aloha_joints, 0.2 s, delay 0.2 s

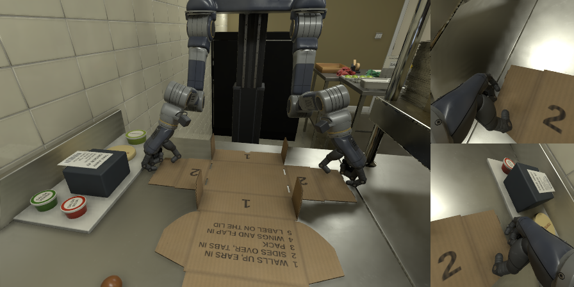R joints 5 28 -11 79 -16 -93 56, 537 -234 2, -12 16 -98, 59 -78 -20, 30, tips 16 16 107, 16 78 107, 6 44 74, -10 40 66, -22 39 60. L joints 5 24 0 84 -20 -92 49, 512 294 2, -11 -17 -98, -53 -82 20, 30, tips 16 -16 107, 16 -78 108, 6 -44 74, -10 -40 66, -22 -39 59. Torso joints 690. Base. Camera 1102 37 404, -87 -16 -46, -18 98 0
[0.094, 0.416, -0.007, 1.469, -0.342, -1.601, 0.854, 0.31, 0.016, -0.016, 0.107, 0.016, -0.078, 0.108, 0.006, -0.044, 0.074, -0.010, -0.040, 0.066, -0.022, -0.039, 0.059, 0.081, 0.483, -0.194, 1.382, -0.283, -1.615, 0.977, 0.31, 0.016, 0.016, 0.107, 0.016, 0.078, 0.107, 0.006, 0.044, 0.074, -0.010, 0.040, 0.066, -0.022, 0.039, 0.060, 0.690, 0.000, 0.000, 0.000]

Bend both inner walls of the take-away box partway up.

[0.087, 0.420, -0.013, 1.492, -0.332, -1.624, 0.830, 0.31, 0.016, -0.016, 0.107, 0.016, -0.077, 0.107, 0.006, -0.044, 0.075, -0.010, -0.040, 0.066, -0.021, -0.039, 0.059, 0.077, 0.486, -0.198, 1.407, -0.266, -1.636, 0.942, 0.32, 0.015, 0.016, 0.107, 0.016, 0.077, 0.108, 0.006, 0.044, 0.074, -0.010, 0.040, 0.066, -0.021, 0.039, 0.060, 0.689, 0.000, 0.000, 0.000]
